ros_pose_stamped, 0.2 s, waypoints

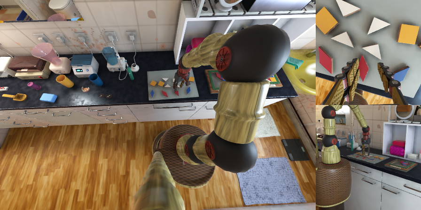R 491 72 63, 0 -1 -100, 50 -87 1, 44. Camera 32 197 812, 36 3 -93, 9 -100 0
pose: {position: {x: 0.4911, y: 0.0716, z: 0.0630}, orientation: {x: 0.966, y: 0.258, z: 0.000, w: 0.006}}
gripper: {position: 0.0437}

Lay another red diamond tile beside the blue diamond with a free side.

pose: {position: {x: 0.4674, y: 0.1238, z: 0.0574}, orientation: {x: 0.973, y: 0.229, z: 0.001, w: -0.002}}
